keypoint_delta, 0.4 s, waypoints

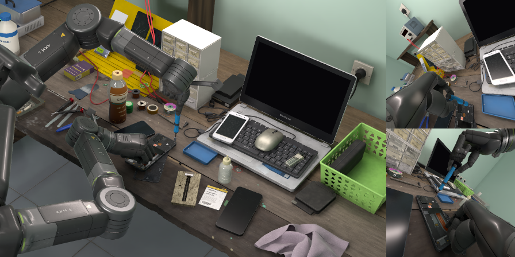R -50 1247 1375, 40 91 13, 90 -41 12, 0, tips 21 44 80, 18 48 125, 6 44 75, -10 40 66, -22 39 60. L 37 1125 1469, -6 100 5, -3 5 -100, 3, tips 15 -34 124, 16 -58 126, 7 -45 62, -10 -43 56, -22 -42 51. Camera 1264, 4 63 77, 100 -7 0

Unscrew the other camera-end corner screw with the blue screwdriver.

R499499499500500501500500501t500500500i500500500m500500500r500500500l500500500 L493497495499501516525501495t502486495i502513495m500501501r500500500l500500500
